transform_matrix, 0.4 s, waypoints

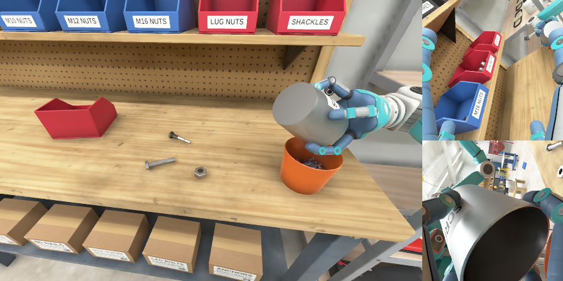R 436 -108 150, -36 93 2, -55 -20 -81, 79, tips 0 -49 123, 46 0 123, 0 44 123, -46 0 123. L 416 349 388, 37 -93 -8, -93 -37 -2, 126, tips 0 73 123, 73 0 123, 0 -73 123, -73 0 123. Camera 162 14 292, 79 13 -60, 17 -99 0
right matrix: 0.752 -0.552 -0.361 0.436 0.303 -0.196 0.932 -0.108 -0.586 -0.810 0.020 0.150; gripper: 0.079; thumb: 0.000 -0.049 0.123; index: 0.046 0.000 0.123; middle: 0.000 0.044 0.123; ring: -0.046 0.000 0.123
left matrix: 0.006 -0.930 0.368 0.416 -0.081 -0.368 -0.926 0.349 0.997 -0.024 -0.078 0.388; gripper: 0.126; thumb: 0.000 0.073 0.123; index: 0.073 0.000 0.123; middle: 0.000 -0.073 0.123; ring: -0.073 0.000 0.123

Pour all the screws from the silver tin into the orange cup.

right matrix: 0.859 -0.308 -0.410 0.440 0.315 -0.314 0.896 -0.082 -0.404 -0.898 -0.172 0.155; gripper: 0.064; thumb: 0.000 -0.034 0.122; index: 0.027 0.000 0.121; middle: 0.000 0.026 0.120; ring: -0.025 0.000 0.120
left matrix: 0.006 -0.930 0.368 0.416 -0.081 -0.368 -0.926 0.349 0.997 -0.024 -0.077 0.387
